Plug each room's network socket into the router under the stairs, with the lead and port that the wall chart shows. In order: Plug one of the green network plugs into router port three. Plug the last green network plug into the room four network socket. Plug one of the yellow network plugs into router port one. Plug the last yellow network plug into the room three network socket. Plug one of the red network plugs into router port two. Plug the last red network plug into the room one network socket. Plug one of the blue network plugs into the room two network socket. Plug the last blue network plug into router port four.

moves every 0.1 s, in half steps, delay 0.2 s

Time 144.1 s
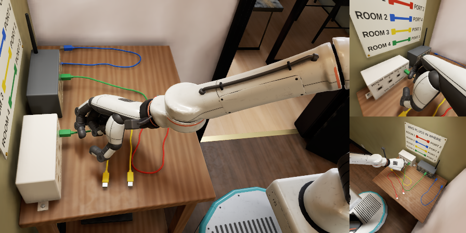C549 R472662354457585469433493574017t524540655i524594657m509561605r486557594l470556585e609555339

R528504478499464498500
R525504477499464498500
R527508479500464497500
R524514481499466496500
R517524486498468494500
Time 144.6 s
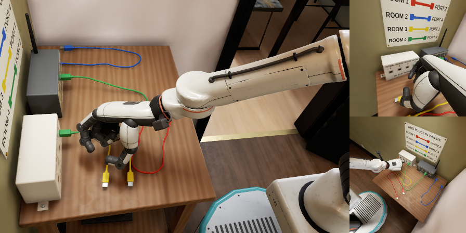C549 R481664346473586457411494544017t524540655i524594657m509561605r486557594l470556585e612554342

R510536490498472491500
R503544495497478492500
R500544500497482492500
R500534503498488494500
R498520501499494498500
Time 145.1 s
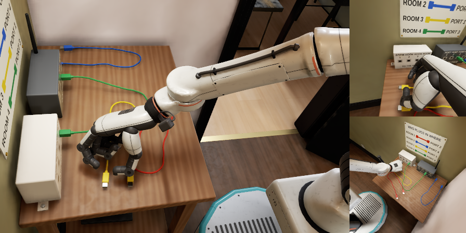C549 R485674343491586450402501521017t524540655i524594657m509561605r486557594l470556585e603558347

hold
R502500499500500500500
R503498500
hold
hold
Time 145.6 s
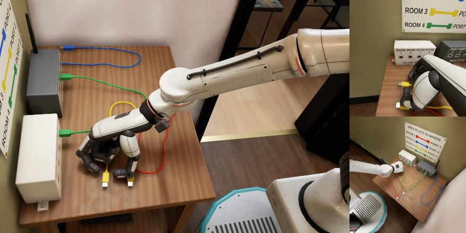C549 R485677343493586450402503518017t524540655i524594657m509561605r486557594l470556585e600560348

R502500499i500499500
R500508500t501505500i501494500
R501514502
R501512502i501494500
R503510500i500494500
R502508499500500500500i500494500
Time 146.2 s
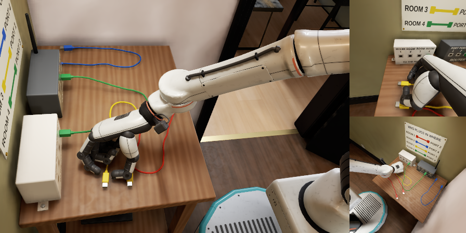C549 R484678343493586450402503518011t526543655i525589657m509561605r486557594l470556585e599560348

Rt498503499i500494499
Rt498504499i501494499
Rt498505500i501494500
Rt498505500i501495500
Rt498505500i501495500
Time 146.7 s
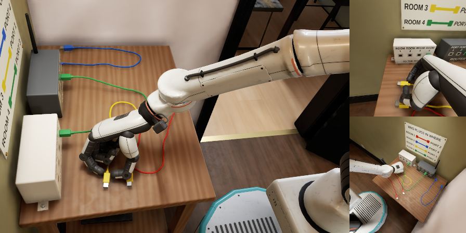C549 R484679343494586450402504518005t527545655i526581657m509561605r486557594l470556585e599560348

Rt498504498i501497498l501500499
Rt498510495i501491494m500500496r500501497l501500497
Rt499515492i502486490r500500496l501500496
Rt499517492i502485491m500500495r500500496
Rt499517493i503484492m500500495r500500496l501501496
